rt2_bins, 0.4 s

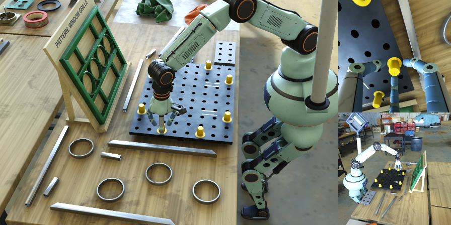R 483 351 67, 1 0 -100, 79 62 1, 45, tips 0 -30 146, 27 15 146, -26 15 146. Base. Camera 292 1416 1098, 11 -74 -67, -99 -14 -1

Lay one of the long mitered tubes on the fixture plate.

0 128 128 141 128 128 126 173 128 128 128 128 128 128 128 128 128 128 128 128
